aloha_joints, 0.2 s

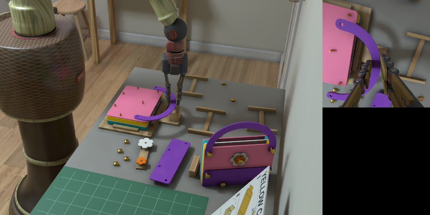R joints 3 30 39 82 0 29 71, 605 -32 103, -1 0 -100, 96 28 -1, 20. Torso joints 357. Base. Camera 926 -1307 973, -23 79 -57, 96 28 0
[0.058, 0.521, 0.679, 1.434, 0.000, 0.512, 1.234, 0.15, 0.357, 0.000, 0.000, 0.000]

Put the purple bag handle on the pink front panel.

[0.044, 0.529, 0.682, 1.429, 0.018, 0.502, 1.223, 0.11, 0.357, 0.000, 0.000, 0.000]
